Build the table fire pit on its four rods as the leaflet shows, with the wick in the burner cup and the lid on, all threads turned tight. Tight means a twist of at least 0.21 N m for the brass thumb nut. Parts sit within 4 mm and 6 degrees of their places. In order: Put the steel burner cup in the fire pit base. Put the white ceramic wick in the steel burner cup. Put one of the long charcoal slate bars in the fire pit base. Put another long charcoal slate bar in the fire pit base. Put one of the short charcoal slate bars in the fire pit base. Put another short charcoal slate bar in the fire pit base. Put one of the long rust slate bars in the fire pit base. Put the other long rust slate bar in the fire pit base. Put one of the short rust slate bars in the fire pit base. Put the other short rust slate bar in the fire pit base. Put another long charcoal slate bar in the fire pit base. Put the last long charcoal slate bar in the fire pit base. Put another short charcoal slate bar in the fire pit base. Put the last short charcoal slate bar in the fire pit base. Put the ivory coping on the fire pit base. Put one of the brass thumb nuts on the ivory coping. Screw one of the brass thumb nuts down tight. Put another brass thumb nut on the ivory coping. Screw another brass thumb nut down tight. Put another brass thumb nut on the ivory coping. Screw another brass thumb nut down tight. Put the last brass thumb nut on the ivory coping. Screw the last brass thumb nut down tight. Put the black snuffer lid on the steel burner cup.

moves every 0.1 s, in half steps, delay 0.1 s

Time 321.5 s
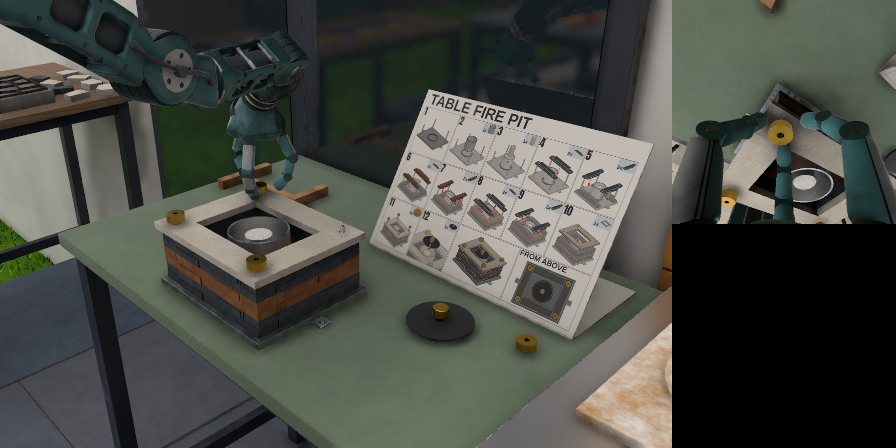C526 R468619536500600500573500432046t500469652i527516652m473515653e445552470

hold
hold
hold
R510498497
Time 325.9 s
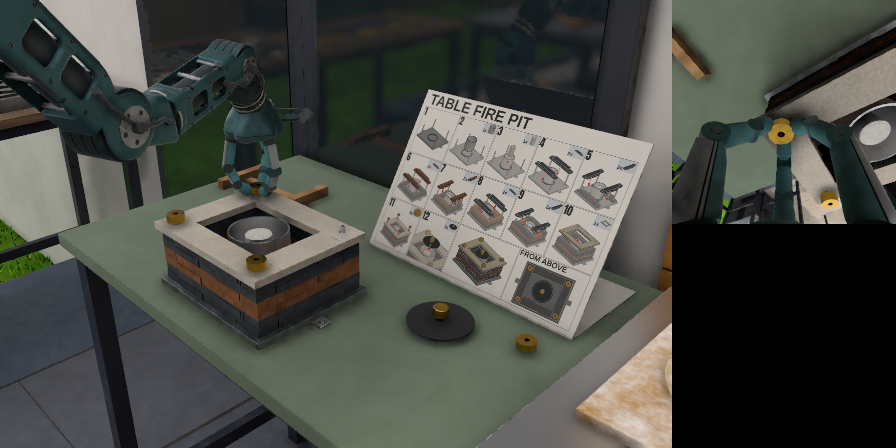C526 R468619535500600499472499404022t500477650i515509651m485509652e433566461

Rt500498500i501500500m499500500
Rt500498500i501501499m499500499
Rt500497500i502501499m499501499
Rt500499500
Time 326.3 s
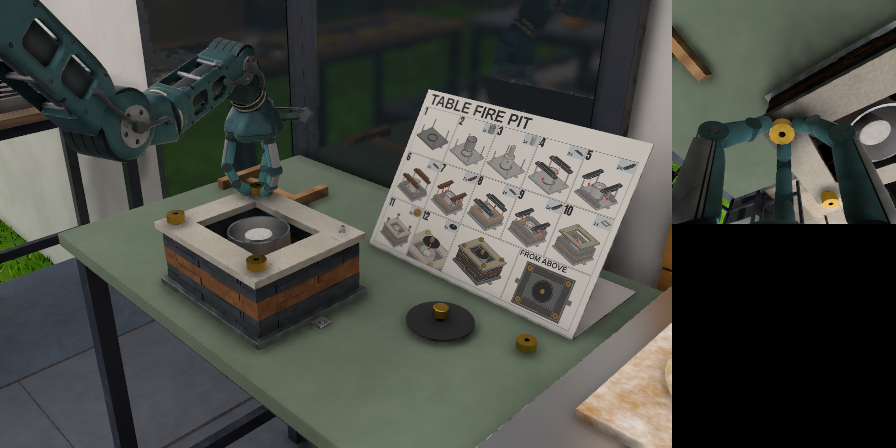C526 R468619536500600499471499404028t500475650i517510652m482511652e433566461

Rt500501500m500500499
Rt500503500
Rt500504499
Rt500502500
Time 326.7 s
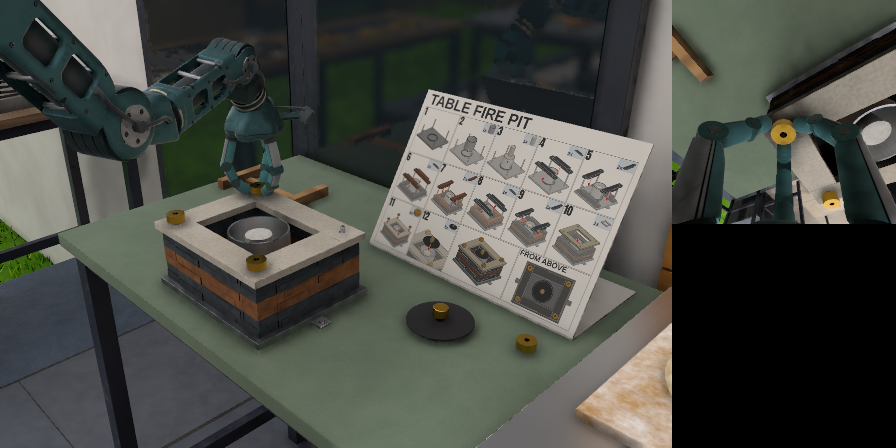C526 R468619536500600499471500404030t500475650i519511651m480511652e433566461

R500500500500490500500t500501500
R500500500500450500500
R502500499498410501500
R502500499501388502500
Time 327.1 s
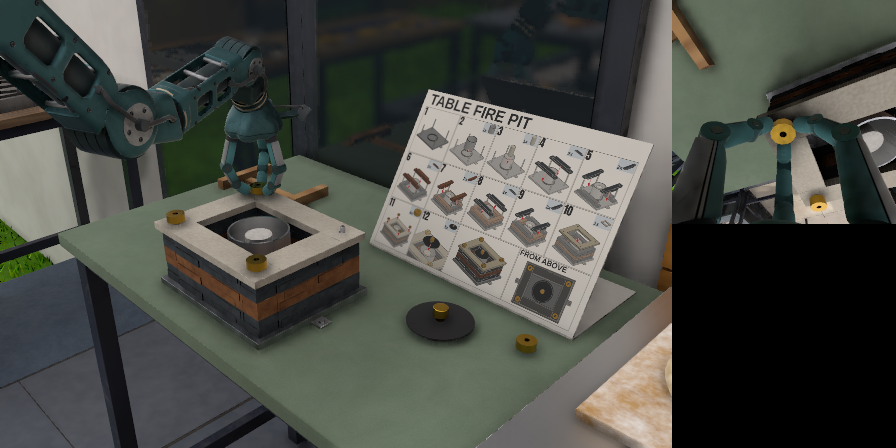C526 R468619536500600499494499400028t500477650i519511651m481511651e434565461

R502500499501386502500t500494503i503502502m501500501
R500500500501392502500m502499501
R501500502500402500500t500496502m502499501
R501500502500432500500m504498500
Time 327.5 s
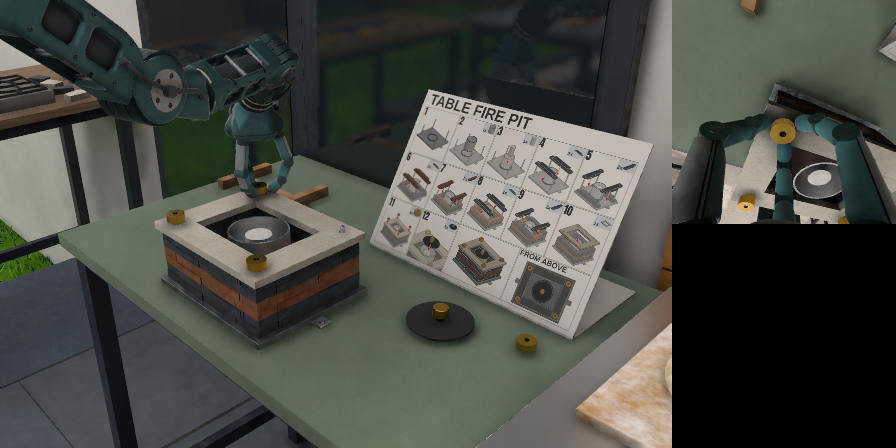C526 R468619536500600499559499419033t500472652i521512652m481511652e443556467

R500498500501468502500t500503499i497498499m502499499
Rt500507498i491495496m508496496
R500500500t500508498i490494496m509495496
R501500502499530498500t500507498i491495496m509495496
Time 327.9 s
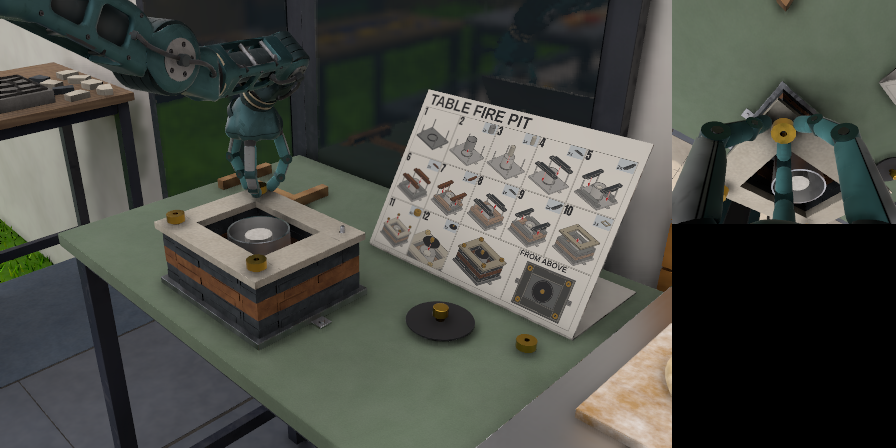C526 R468619536500600500581500441026t500476651i519511651m484509652e447548472

R501498502499568498500t500506498i490494496m510494495
R498498501500596500500m512493494
R496500502502608499500t500507497i491495495m513492493
R496500502501612497500t500508497i491495496m513492493
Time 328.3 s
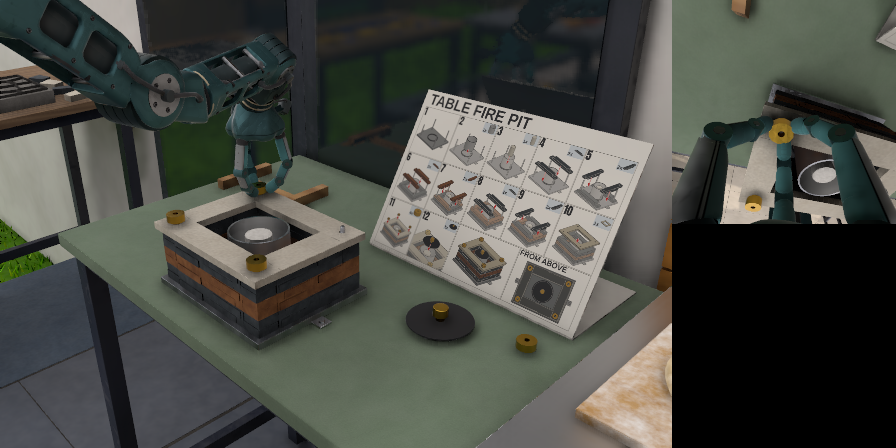C526 R469619536500600499552499414023t500477651i516509651m484509652e442557466

R497498504501616497500t500510496i490495495m514492492
R501498506502596499500t500511495i490494495
R502498508504554498500t500513495i488493494m514491492
R504498507t500513494i487493493m515490491
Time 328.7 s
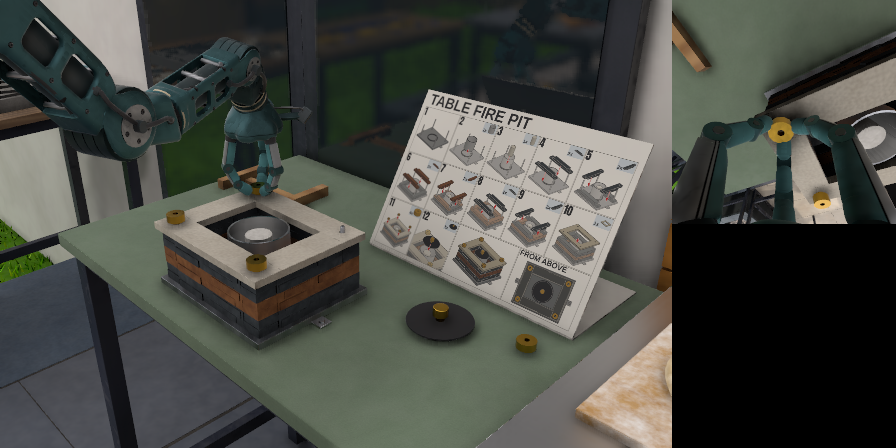C526 R468619535499600499475499403023t500476651i516509651m485508651e434566461

Rt500514494i486492492m516490490
Ri484491491m517489489
Rt500508497i491495496m510494495
Rt500501500i499499500m501499500
Rt500499500i501500500m499500500
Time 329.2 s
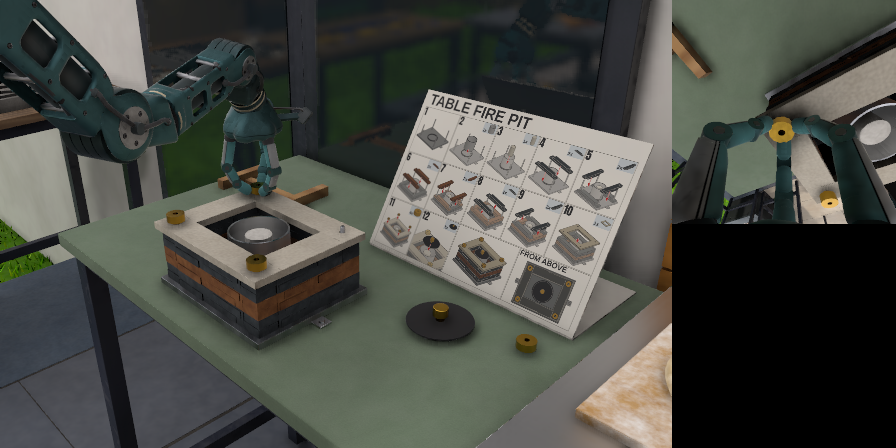C526 R468619535500600500473500404023t500476651i516509651m485509652e433566460

Rt500498500i501501500m499500500
Rt500497500i501501499m500500499
Rt500497500i502501500m499500499
Rt500497500i503502500m498501499
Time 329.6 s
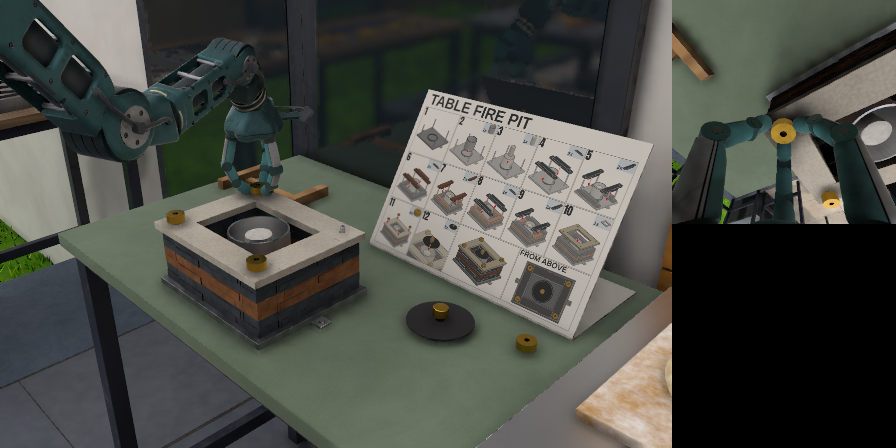C526 R468619536500600500472500404030t500474652i519511651m481511652e433566461

Rt500499500m499501499
Rt500501500
hold
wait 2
R500500500498480501500
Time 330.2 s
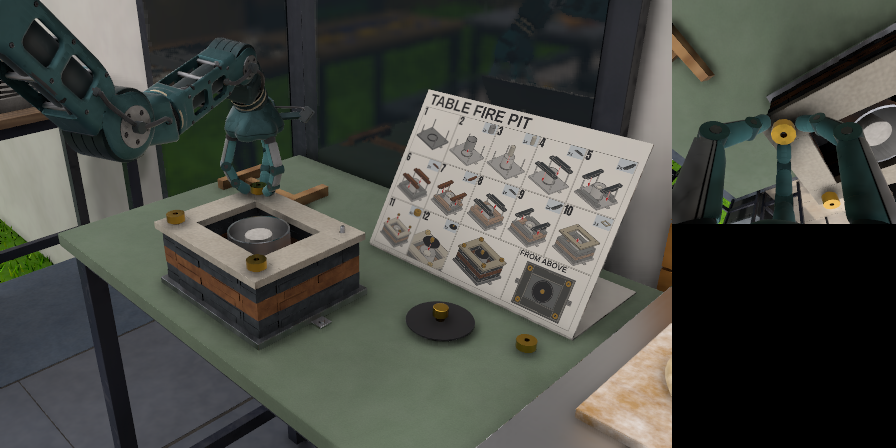C526 R468619536500600500472500404033t500473652i521512651m480512652e433566461

R499500498498438501500
R502500499500402500500t500499500i502501500m496502500
R502500499500386500500t500498501i503502501m495503501
R503500501501386502500t500503501i497498501m502499501
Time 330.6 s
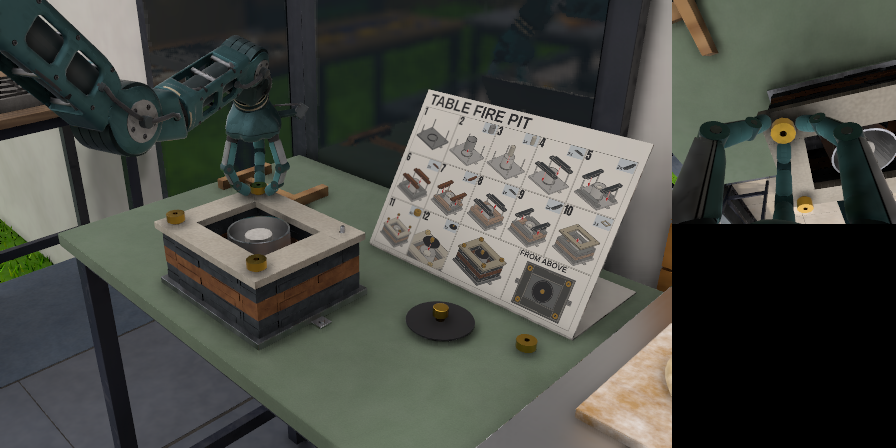C526 R468619536500600499509499400034t500473652i522513651m479512651e436564462

R501500502501394502500t500509501i492495501m508496501
R501500502501408502500t500503499i496497499m505497499
R499498503501444502500t500514494i482490491m518490491
R500498500500478500500t500524487i471484480m528484480
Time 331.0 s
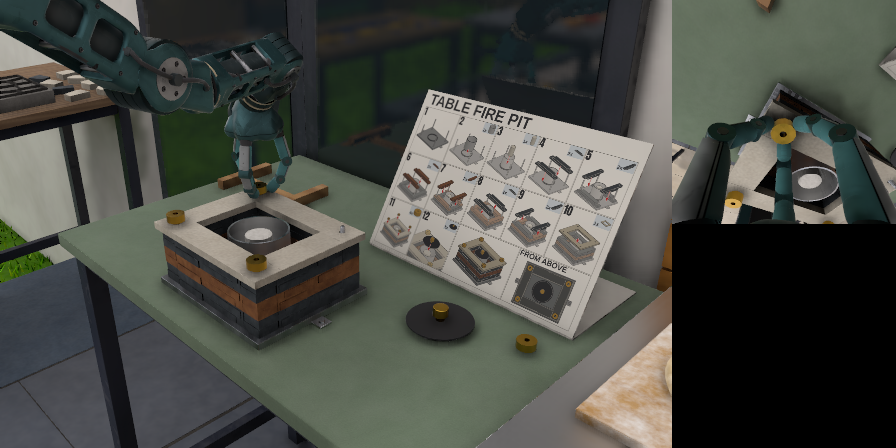C526 R468619536500600499570499428027t500478653i519511653m481511653e445551470

R500498500500496500500t500529483i466480473m533481474
R499498498500506500500
R499498498500540500500t500528483
R499498498499576498500
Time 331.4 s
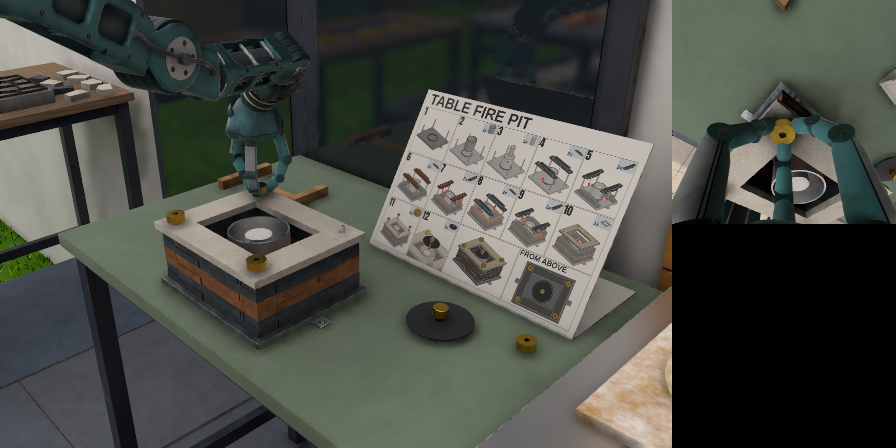C526 R468619536500600499581500441022t500480651i516509651m484509651e447548472

R498496501499600498500
R498496501502610499500
R499498503502616499500i469481476m531482476
R500498504501618497500
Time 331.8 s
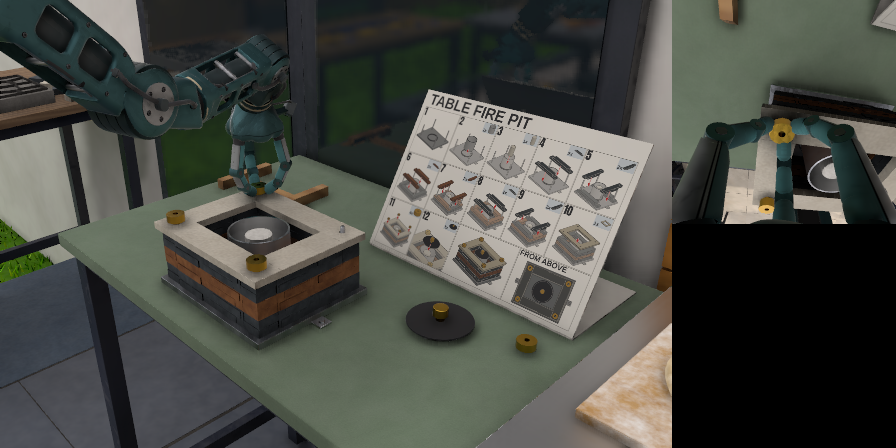C526 R468619535500600499530499405021t500478651i515509650m485509650e439561463

R501496506501588497500
R504498503501544497500t500530483i467480474m530482477
Rt500527484i466479473m530481476
Ri466479472m533480474
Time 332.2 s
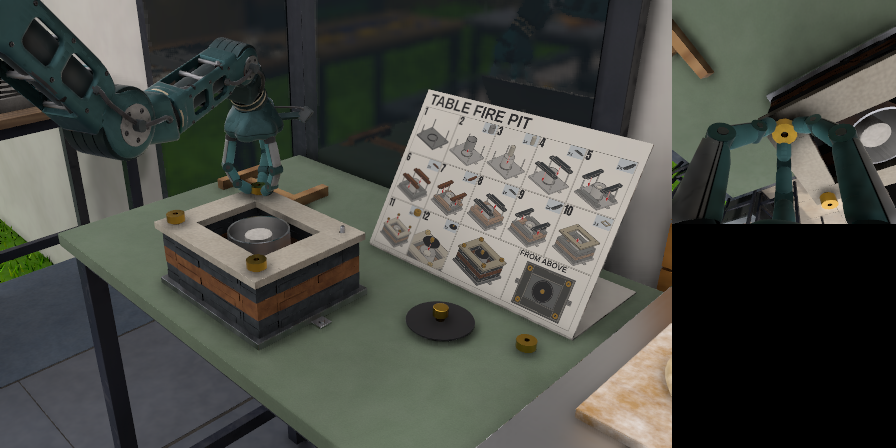C526 R468619536500600499473500404022t500481651i517510651m484509651e433566461

Ri467480473m534480473
hold
Rt500518491i477486485m524486485
Rt500504498i494496497m506496497
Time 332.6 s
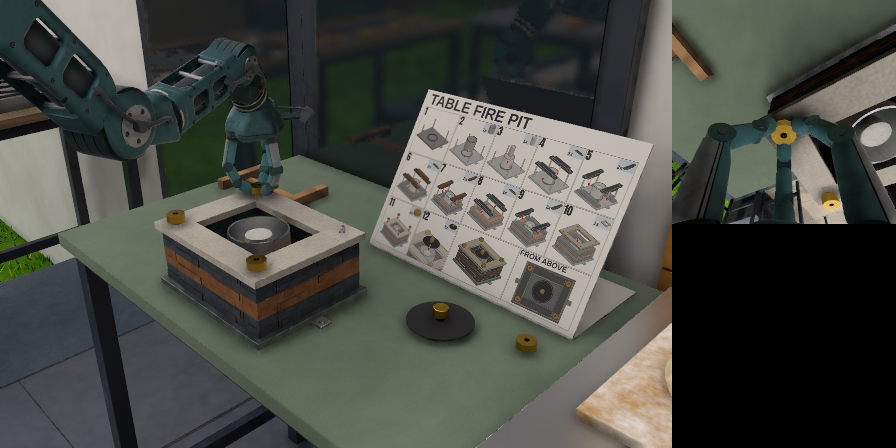C526 R468619536500600500472500404021t500481651i516509651m483510651e433566461

Rt500499500i501500500m500500501
Rt500499500m499500500
Rt500499500i501501500m499500500
Rt500498499i501501499m499501499
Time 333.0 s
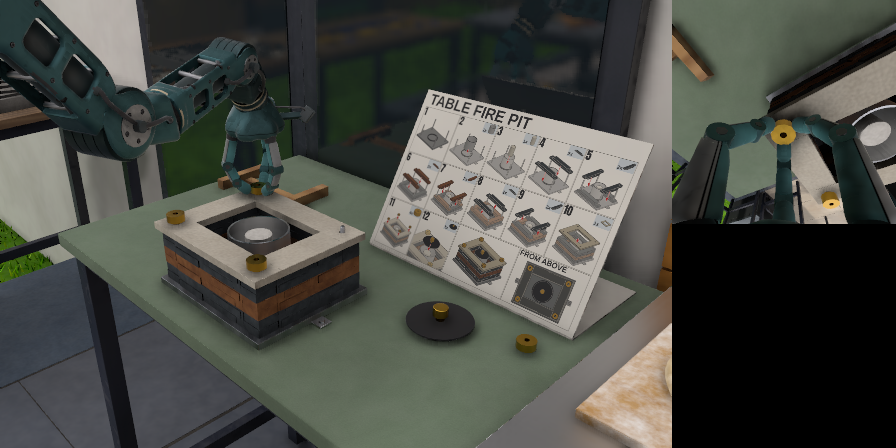C526 R468619536500600500472500404026t500479651i518510652m481511652e433566461

Rt500495500i505503500m496503500
R500500500t500493500i507504500m495503500
Rt500496502i505503501
hold
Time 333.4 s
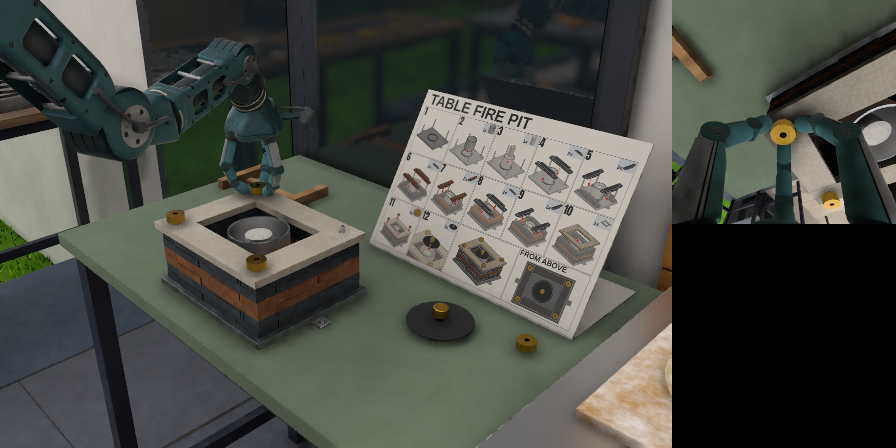C526 R468619536500600500471500404035t500474651i522513652m478513652e433566461

Rt500500501
hold
Rm500500501
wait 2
R500482500
R503464496
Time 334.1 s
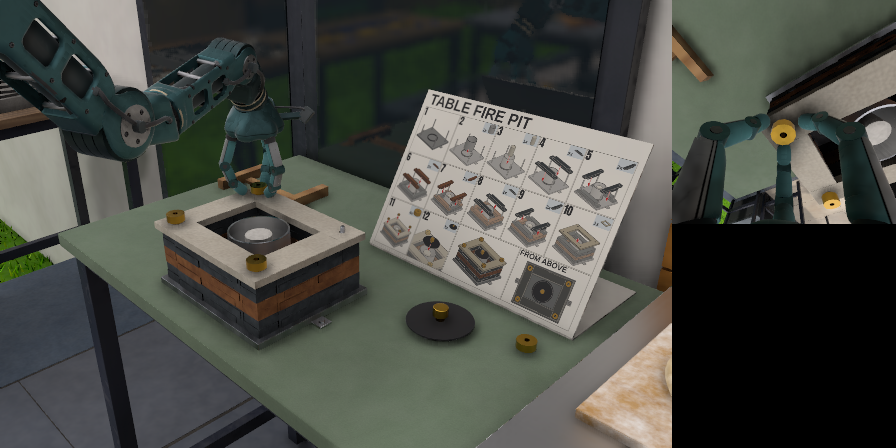C526 R468619536500600500471500404040t500472652i525514652m476514653e433566461

R521456484500494500500
R537462468500488500500t500497500i502501500m498501500
R545476462500488500500t500496500i503502500m496502500
R540492465498490501500
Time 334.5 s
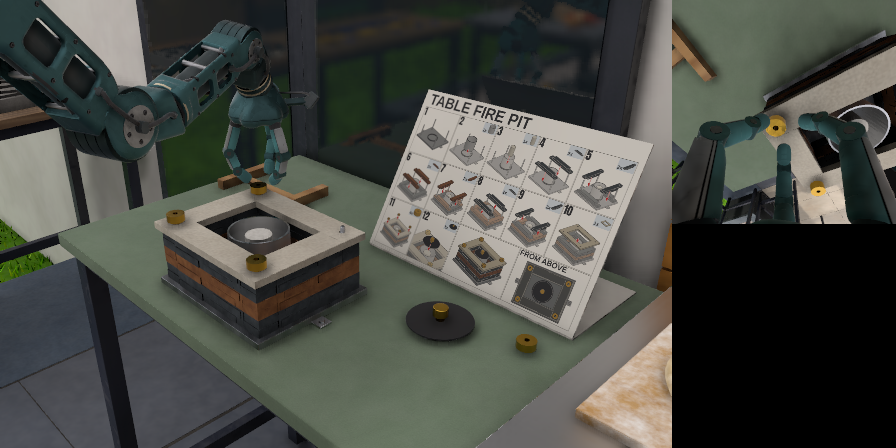C526 R472611533500600500475500403040t500471652i525514652m475514653e435566460

R525500479498494501500t500498500
hold
R498500501
hold
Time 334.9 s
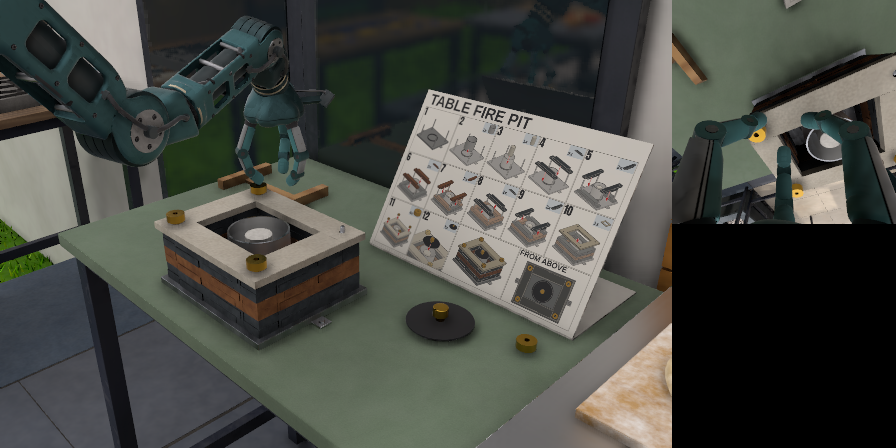C526 R478610528500600499480499402048t500468653i527516652m472516653e438566458

hold
B502500494
B506500482
B511500468
